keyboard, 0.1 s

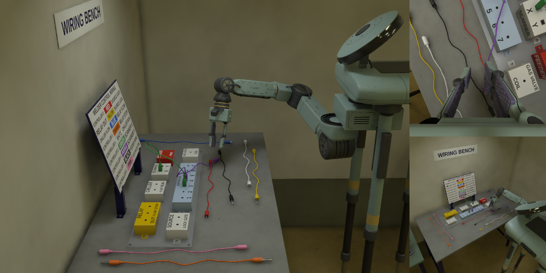R 28 759 1816, -15 93 -33, -91 0 41, 28. Base. Camera 877, -1 37 93, 100 3 0

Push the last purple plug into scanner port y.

> d2 f7 w24
